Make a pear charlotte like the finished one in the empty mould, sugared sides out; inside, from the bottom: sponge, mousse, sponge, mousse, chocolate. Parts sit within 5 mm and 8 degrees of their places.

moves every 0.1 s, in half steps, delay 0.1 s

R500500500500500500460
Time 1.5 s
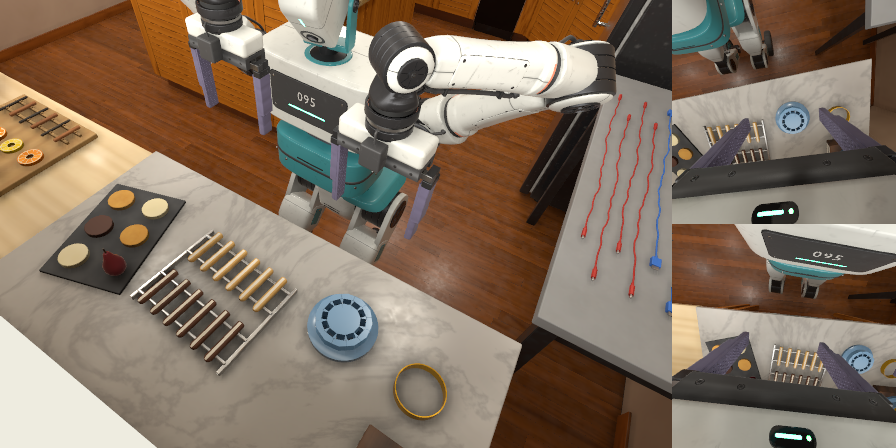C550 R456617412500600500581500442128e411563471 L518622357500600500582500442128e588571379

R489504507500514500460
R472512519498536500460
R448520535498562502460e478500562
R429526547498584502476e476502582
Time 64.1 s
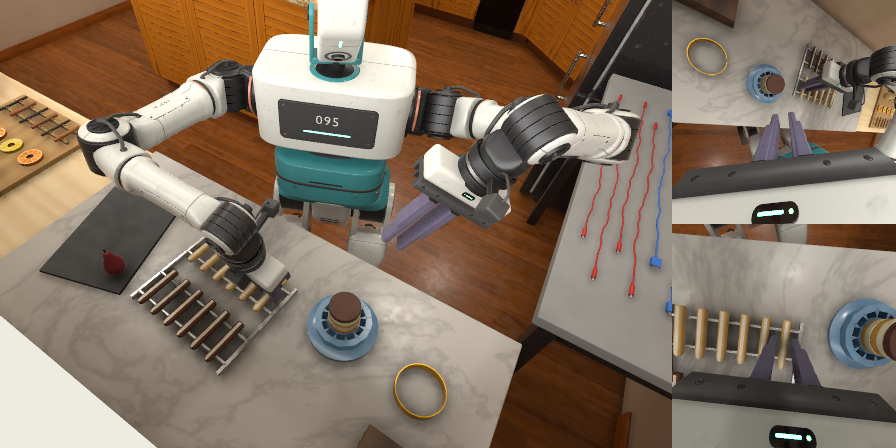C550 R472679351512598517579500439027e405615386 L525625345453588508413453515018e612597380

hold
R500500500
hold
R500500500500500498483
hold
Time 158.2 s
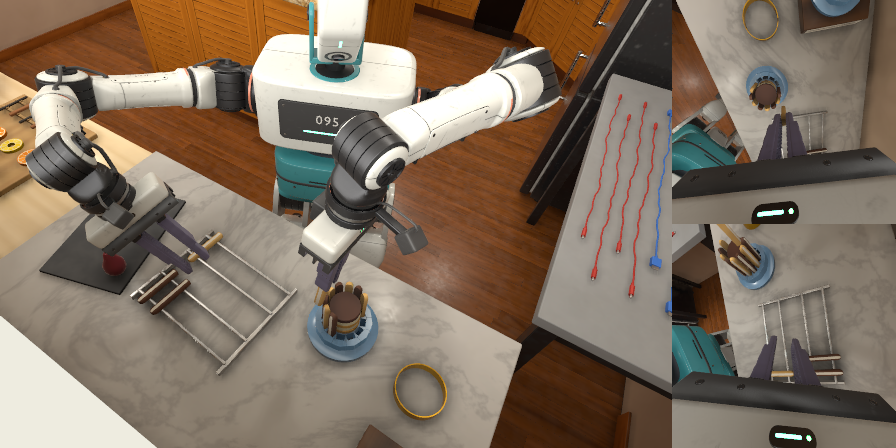C550 R440651350543590503429536439027e378609414 L500631329488599502445495417009e566573375

R466516495471412511500 L529506467500452484500
R467514493473412509500 L527514470500456484500e480510494
R469516493477410508500 L522528480499466488500
R469516493479410508500e512500483 L513542495
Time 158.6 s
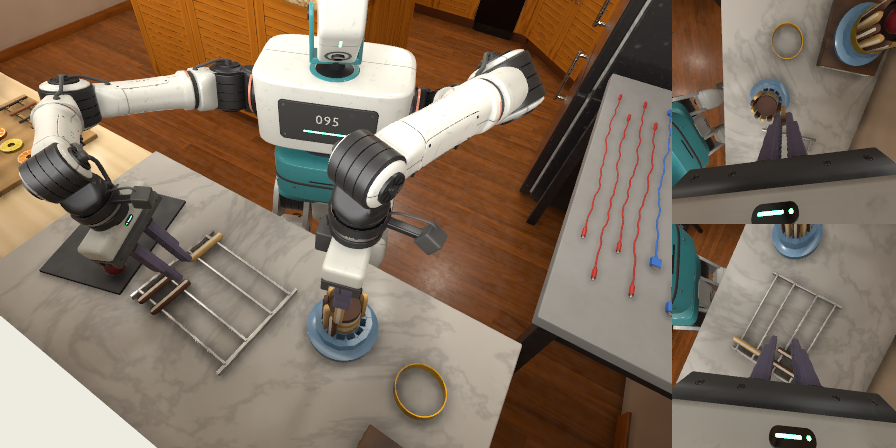C550 R433655349532594508482514403027e381611410 L506633322499600501476500403009e560574374

R466516495481410506500 L505550507500496498500
R466514495483410506500 L503550510e525516486
R468524495487410505500 L501548510e528520485
R468534495492410503500 L503544508
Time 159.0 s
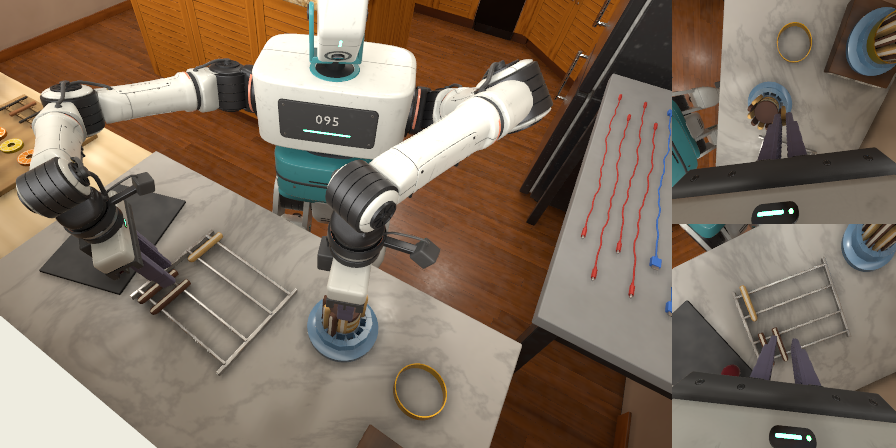C550 R426658348520597513548502413027e383612406 L507644323500600501481501402009e563576372

R476548498494430501500 L503538506
R490560501496464502500 L503530506
R498552502 L504520504
R500526502500498500500 L502510502
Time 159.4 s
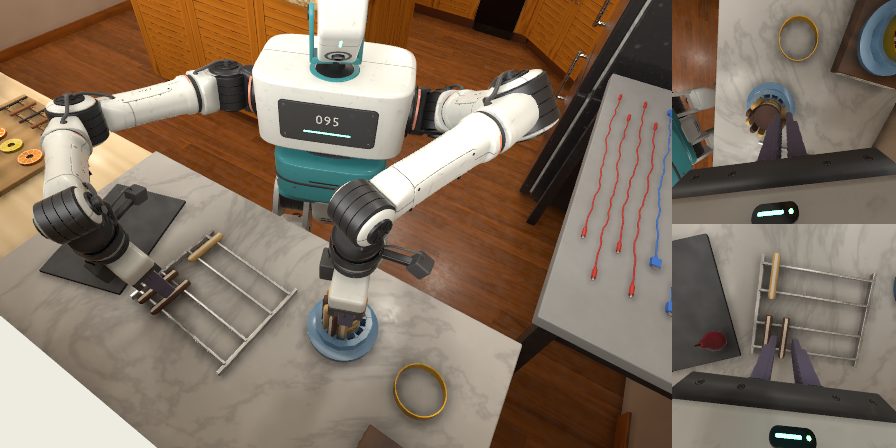C550 R422670348512598517580500440027e384616404 L508652325500600501481501402009e567578371

R500506500
hold
hold
R506520505 L498500502498500502500
R509538509 L496500504
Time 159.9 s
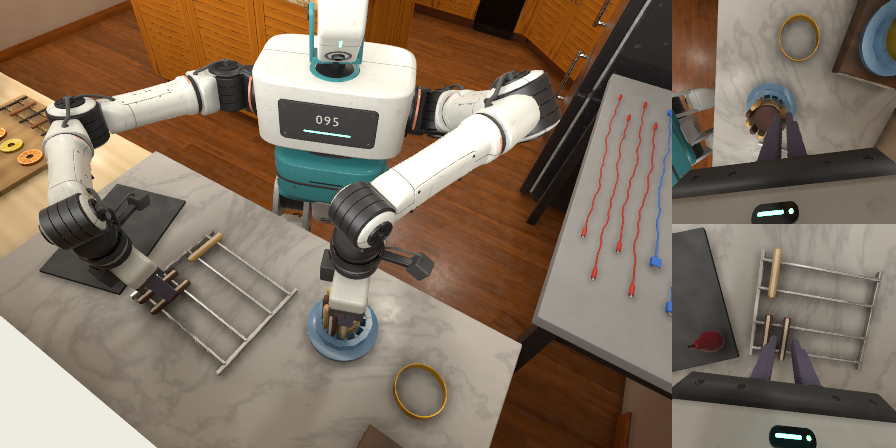C550 R422671347513598517580500440027e384617404 L508653325500600501481501402009e567578370

R507542509500502500500 L496504504
R503532506 L498508502
R502518502 L500510500
L500510500
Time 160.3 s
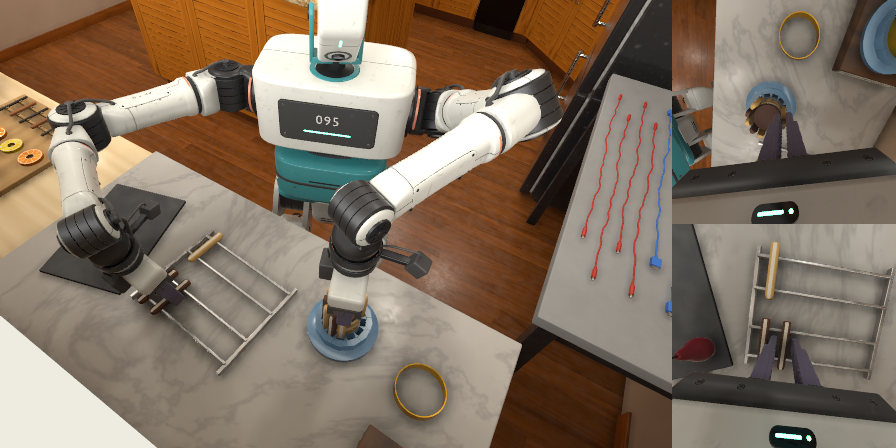C550 R423679349513598517580500439027e382621405 L508654325500600500481499402009e568578371

L500508500
hold
hold
hold
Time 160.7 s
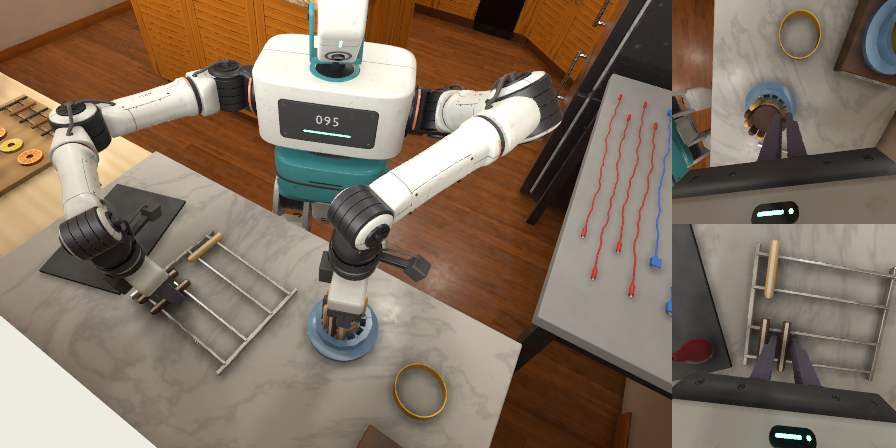C550 R423680349513598517579500439027e382621405 L508655325500600500481500402009e568579370

R500500500500500500483 L500508500
L500516500
L500518500
L500514500
L500508500
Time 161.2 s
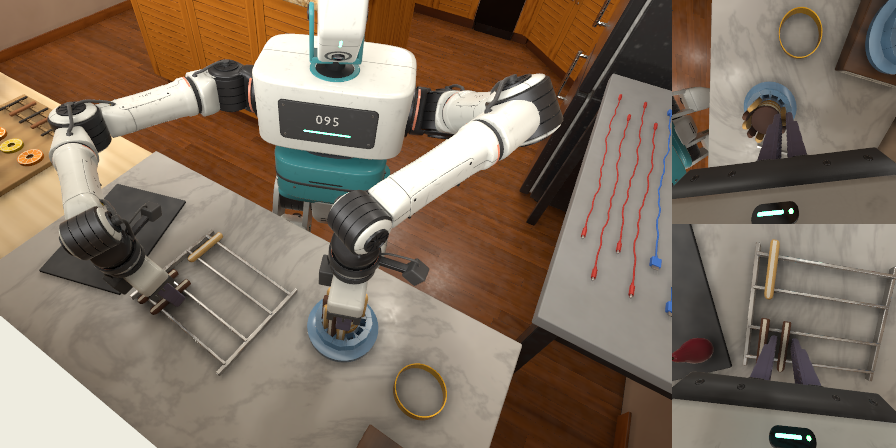C550 R423680349513598517579500439024e382621405 L508658325500600500481500402009e568579370

hold
hold
R500500500500500500496
hold
hold
L500500500500500500508
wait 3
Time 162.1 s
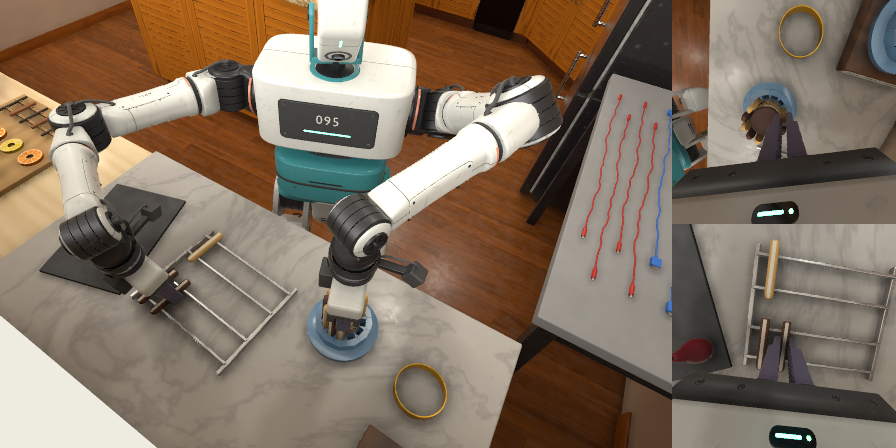C550 R423680349513598517579500439014e382621405 L508659325500600500481500402009e568580369

hold
hold
R500484500 L500494500
R498456498 L500488500
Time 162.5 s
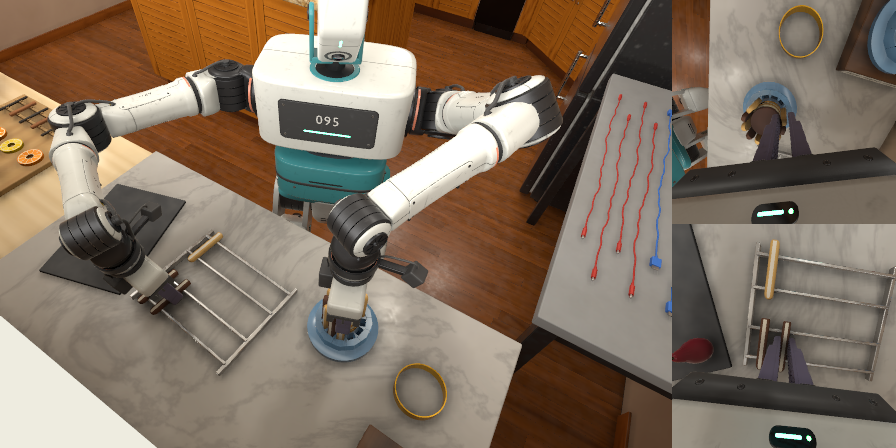C550 R423680349513598517579500439014e382621405 L508659325500600500481500402017e568580369

R504434498500518500500e504466498 L500476500
R518424500504548500500 L500466500
R528436501508572499500 L495460506500508502500
R536462501511588495500 L487456513501520506500
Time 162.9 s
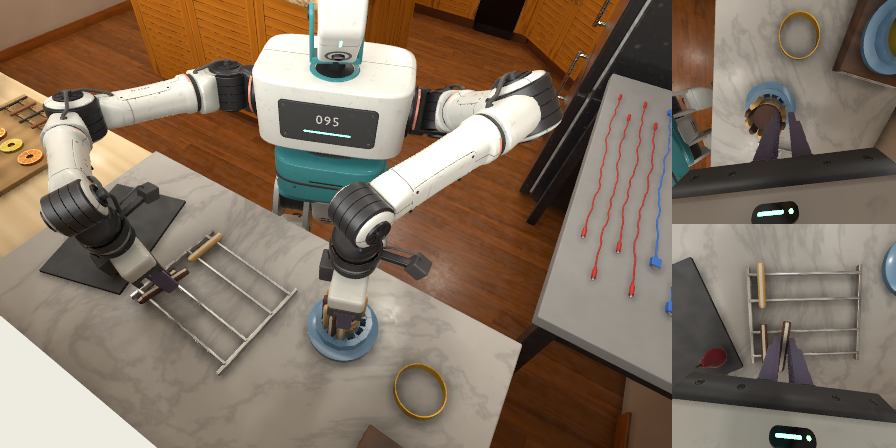C550 R426665349516598515562501422014e383615405 L507653325499600499480499402017e568578370

R540482504515596493500 L480460518501530510500
R540486506519596494500 L476468524501538512500
R540484504521596492500e490490517 L475476528499544514500
R540484504523596490500e488490521 L473478528499544514500
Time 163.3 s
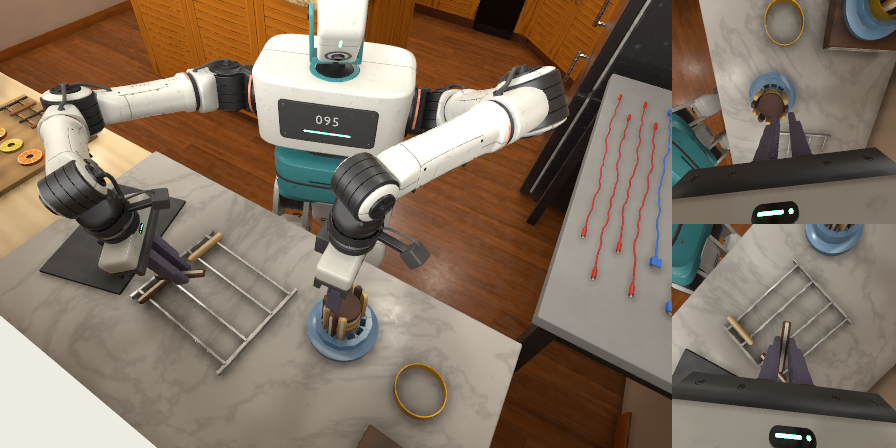C550 R434661350529595510496511401014e381614408 L503645330492600501456497410017e570577372

R540484506527594491500e490492517 L473476528497544514500
R540484504529594489500e490492517 L473478528497544514500
R540482504533592487500e490496517 L473478526494542516500
R540482504536590485500e492494515 L473476526494542516500
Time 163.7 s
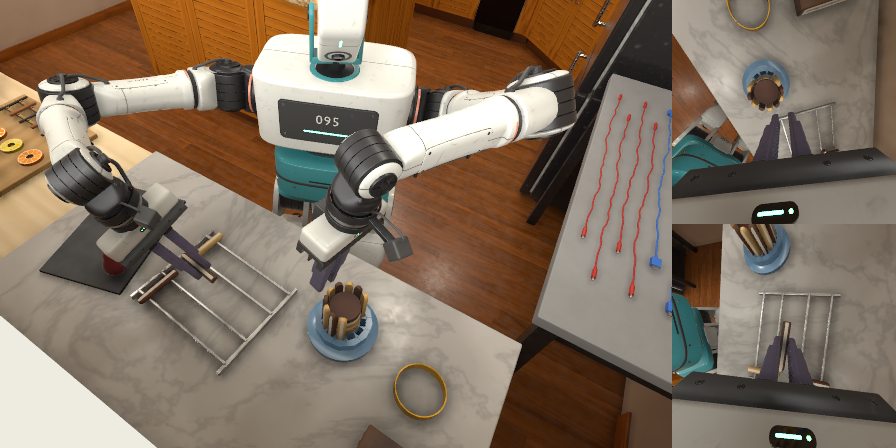C550 R443657351541591504435532432014e379611412 L497640336482598503430489430017e574578372

R540484504538590484500e490494519 L471476527494542516500
R540484504542588482500e490494519 L471478527492542515500
R538482506544586480500 L473478528490542517500
R538482506546584480500 L473476528490542517500
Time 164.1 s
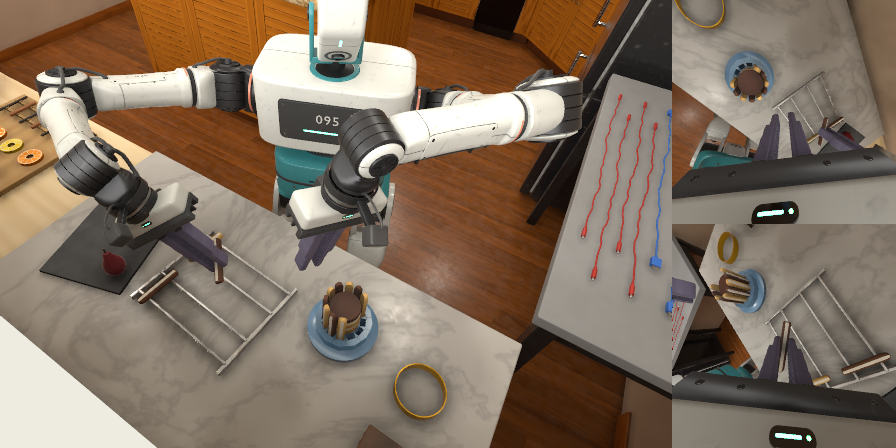C550 R452653352553585499415553499014e377610415 L491634342471596504413476457017e577579371

R540482504550582479500 L473474528488542517500
R540482504554580477500 L473476526486540517500
R538482504554578477500 L473478526486540517500
R538482506557576475500e496488516 L473476526486538517500
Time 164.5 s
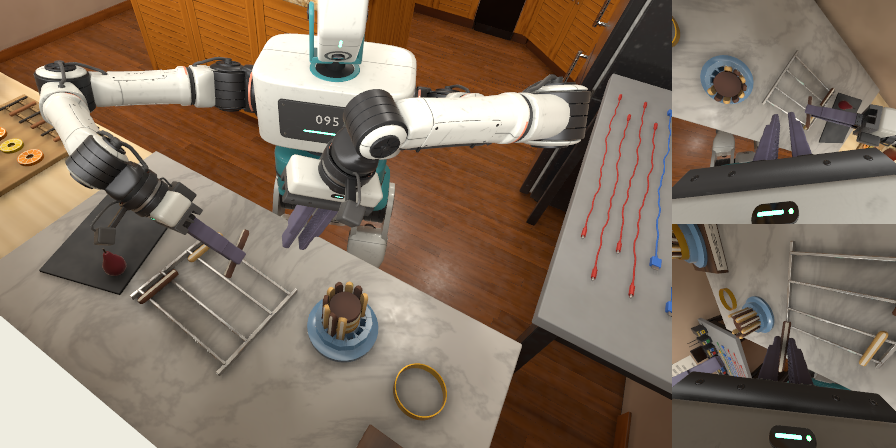C550 R461649353564577494445551566014e376609418 L485629348461592506408462489017e580581370

R538482506561574474500 L474484524489534515500
R538482506563572474500 L476498520491526511500
R534484503557560475500 L477512514493516507500
R526486503542546480500 L481522508
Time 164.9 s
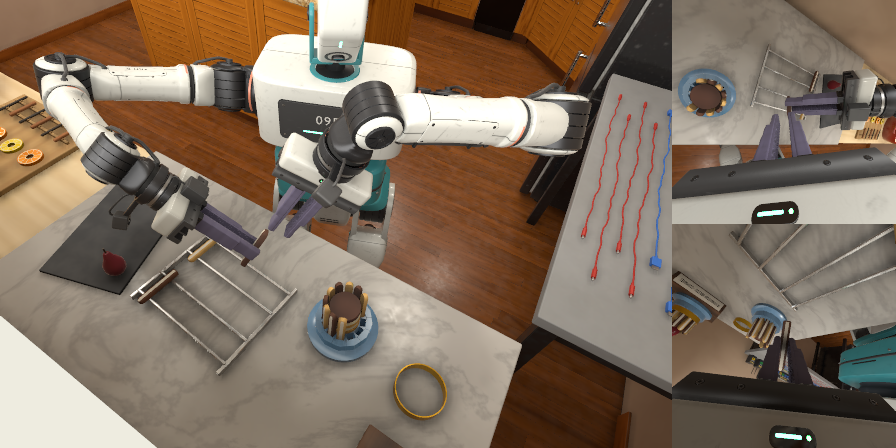C550 R469645354572568489499517598014e375607421 L479627352454588508413453513017e580584369

R516492502527528489500 L486526503
R506496501513512495500 L488526501e492500497
L488524503
L490518503
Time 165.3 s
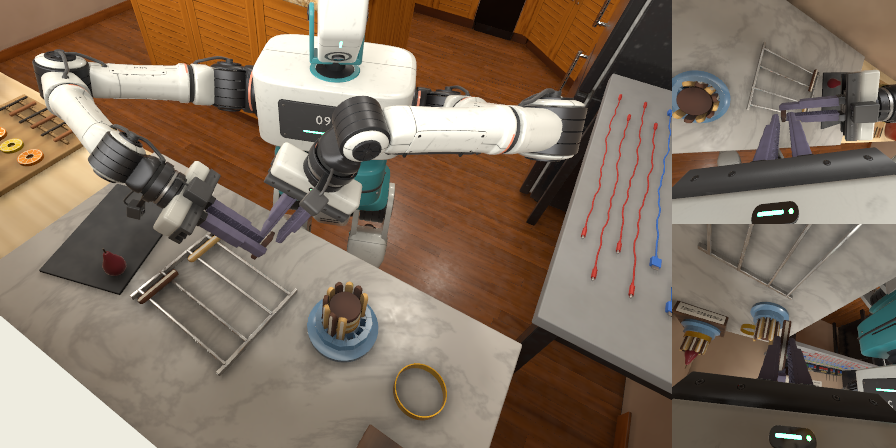C550 R472644354575564487517500598014e375606422 L476633353454588508413453515017e579585368

L494512501
L498506500
hold
hold
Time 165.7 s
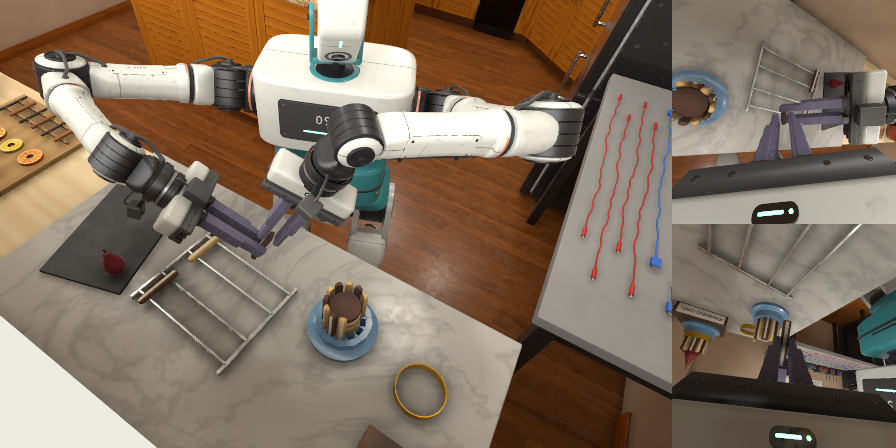C550 R472644354575564487517500599014e375606422 L475635353453588508413453515017e578585367

L500500500500500500490
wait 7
R500500500500500500513
hold
hold
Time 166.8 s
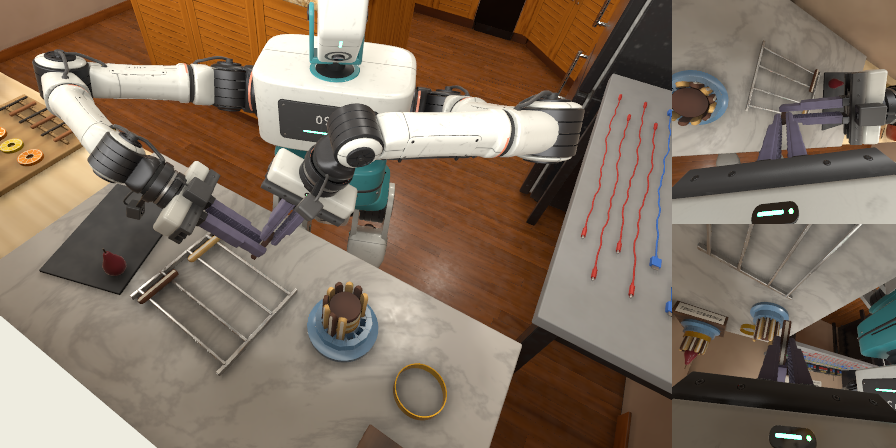C550 R472644354575564487517500599014e375606422 L475635353453588508413453515009e578585367

hold
hold
hold
R490492503 L506496499
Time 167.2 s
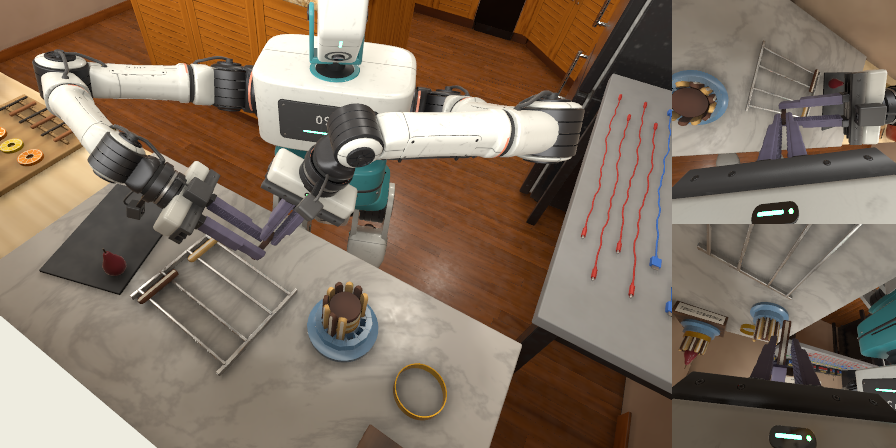C550 R472644354575564487517500599027e375606422 L475635353453588508413453515009e578585367

R469476505498500500500 L516490498
R459472510485486507500 L527486493502492496500
R460488516462460516500 L536486485509480491500
R466506517448442523500 L539490476515466487500
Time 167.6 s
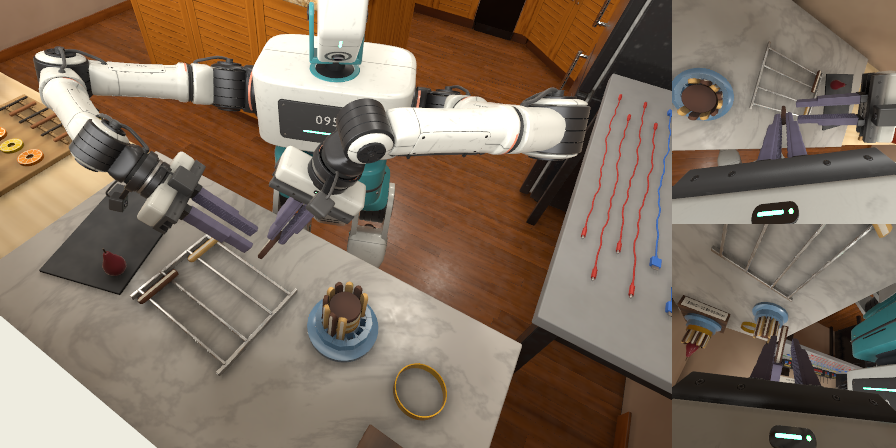C550 R465640356574566488509509599027e374606426 L479633352455589507412454510009e580585368

R472514515443436525500 L535496469520454484500
R476516516443432525500e500500498 L533500469522448482500
R476518518443430525500e502496498 L533500471520446482500
R476520518448428523500 L533500469518446484500
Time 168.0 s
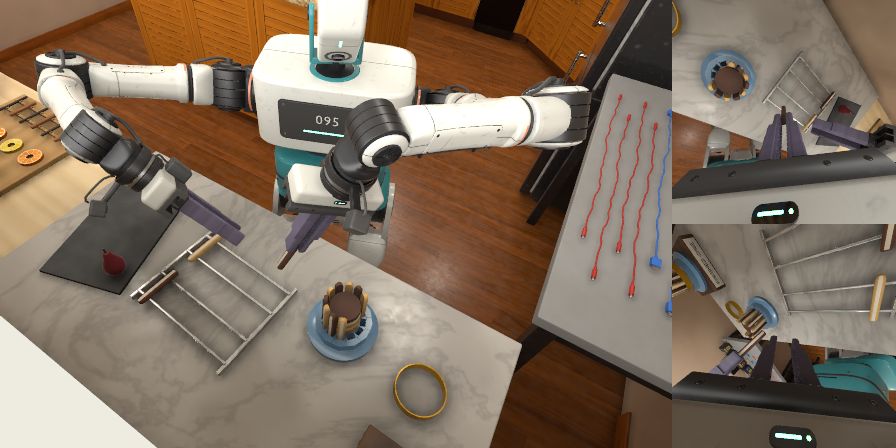C550 R459643360566575492458546578027e373608426 L487632346463593507410466472009e580582370

R476518518450426523500 L533500469516444483500
R476518516452424521500 L533500469516444481500
R476518518454422520500 L533498471514444483500
R476516516456422518500 L533498469512444483500
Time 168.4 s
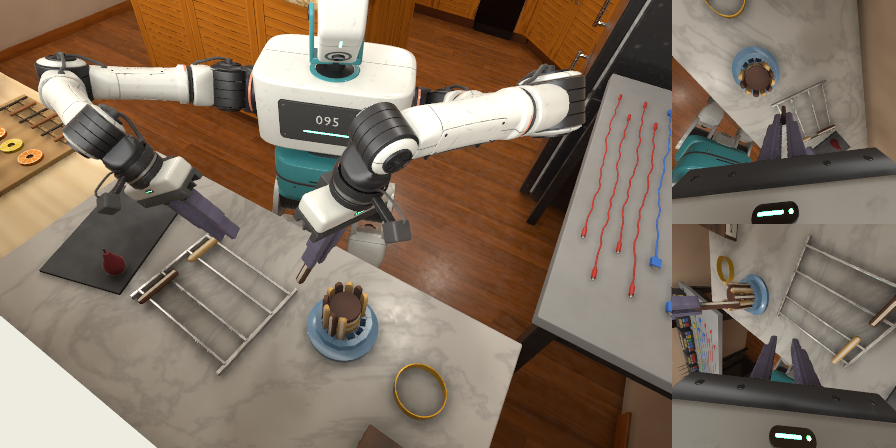C550 R454647363556583497420555521027e373609425 L494632339473596505428483433009e578578372

R478516516458420516500 L535500469510444483500
R476518518462418516500e503502492 L535500469510444485500
R474516518464416515500e503500494 L533498469508444485500
R476514518467414513500e503502494 L533498469506442484500e475482512
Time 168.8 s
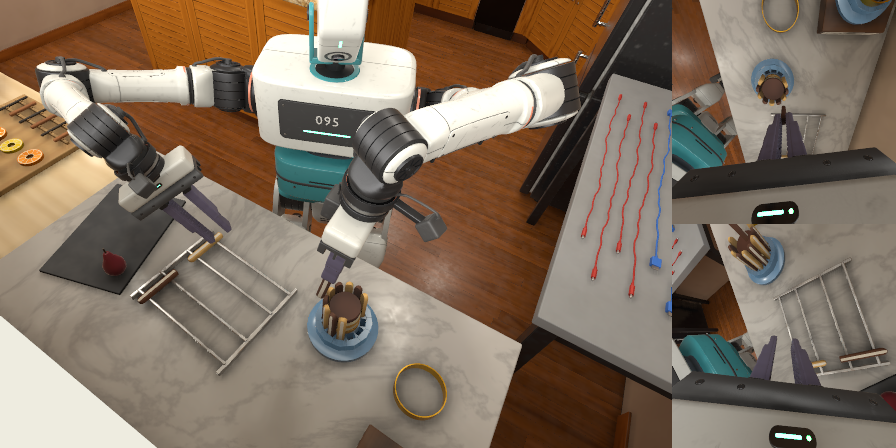C550 R448651367546589502421541454027e373610424 L502631332483598503461496408009e575575374

R476516516469414513500 L533498469506442484500
R476518518471414511500 L533498469504442484500
R476516516473412509500 L533500469502442484500
R474516518477412508500 L529510475499448486500
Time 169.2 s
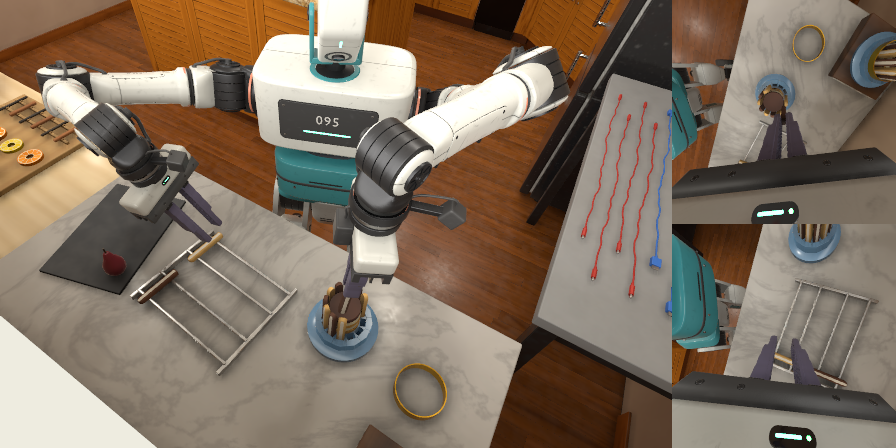C550 R443654371535594507466519408027e374611422 L510631326493600502505502400009e569572376

R476516518479410508500e503502492 L524530484499458490500
R476516516481410506500e503500494 L515548493499472494500
R476514516485410505500 L504556504
R474522518487410505500 L497558510
